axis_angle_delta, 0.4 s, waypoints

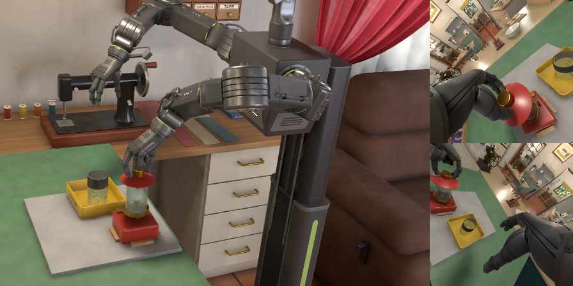R 474 -201 1149, 0 0 -100, 87 50 0, 78, tips 13 -6 105, 20 85 105, 5 84 105, -8 34 55, -18 32 50. L 466 90 1063, 0 -1 -100, -99 -12 1, 37, tips 12 -14 105, 20 -64 105, 5 -64 105, -8 -34 55, -18 -33 49. Base. Camera 906 1367 1793, -41 -81 -42, -91 40 11

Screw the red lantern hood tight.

right position: 0.0 -0.1 0.0; rotation: 0.99 0.05 0.10 0.1; gripper: 7.8; thumb: 0.0 0.1 0.0; middle: 0.0 0.0 0.0; ring: 0.0 0.0 0.0; little: 0.0 0.0 0.0
left position: -0.1 -0.1 0.0; rotation: 0.01 0.00 1.00 54.3; gripper: 3.7; thumb: 0.0 0.0 0.0; index: 0.0 0.1 0.0; middle: 0.0 0.0 0.0; ring: 0.0 -0.1 0.0; little: 0.0 0.0 0.0
base: 0.0 0.0 0.0
